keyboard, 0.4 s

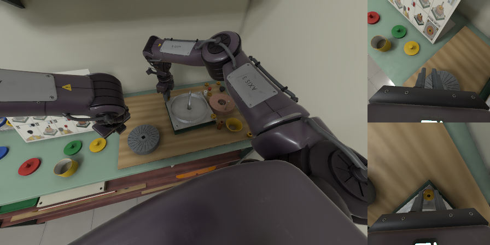R -95 501 533, 0 100 0, 34 0 94, 26. L -281 424 271, -41 86 29, 57 0 82, 15. Base. Head -25 54. Camera 1440, 0 82 58, 100 0 0

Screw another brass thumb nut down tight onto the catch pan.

R> e47 x26
